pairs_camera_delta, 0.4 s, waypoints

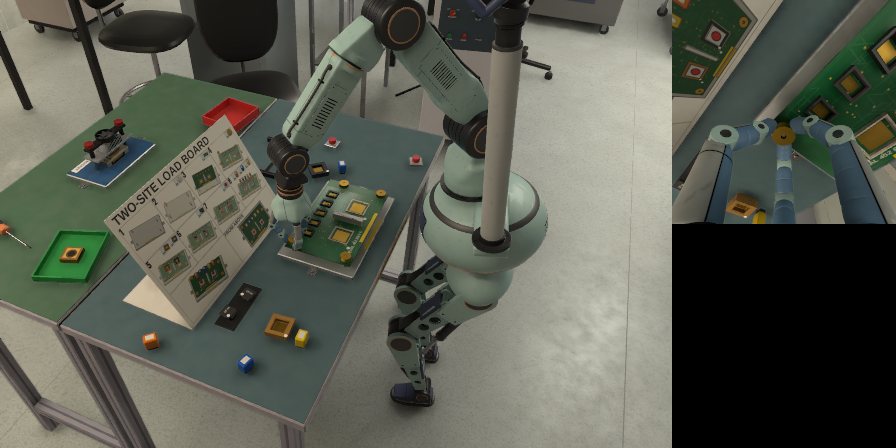R -104 36 1334, -1 73 68, 98 13 -13, 19, tips 0 -18 146, 16 7 146, -15 9 147. Base. Camera 987, 1 -73 -68

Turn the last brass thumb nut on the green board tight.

position x=+0 y=-1 z=-1 rotation rx=-0.4 ry=+39.7 rz=+37.2 grip=-15 thumb thumb_x=+0 thumb_y=+22 thumb_z=-12 index index_x=-28 index_y=-13 index_z=-19 middle middle_x=+28 middle_y=-18 middle_z=-21 | base forward=+0 left=+0 turn_left=+0.0
